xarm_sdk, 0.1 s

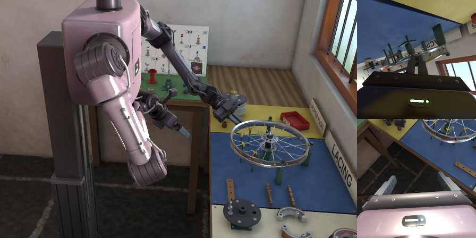R 259 158 171, 49 44 -75, 67 -74 0, 110. L 536 372 82, 73 -57 -38, 69 59 42, 7. Base. Camera 314 -1125 952, -3 87 -50, 100 6 4
right.set_servo_cartesian([258.7, 158.4, 171.2, -179.9, -41.0, 41.9])
right.set_gripper_position(848)
left.set_servo_cartesian([536.0, 371.6, 82.0, 132.0, 55.7, 88.4])
left.set_gripper_position(55)
base.move(0.0, 0.0, 0.0)

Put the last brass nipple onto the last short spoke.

right.set_servo_cartesian([258.6, 158.4, 171.1, -179.9, -41.0, 41.9])
left.set_servo_cartesian([535.6, 372.7, 81.2, 121.2, 49.6, 81.8])
left.set_gripper_position(1)
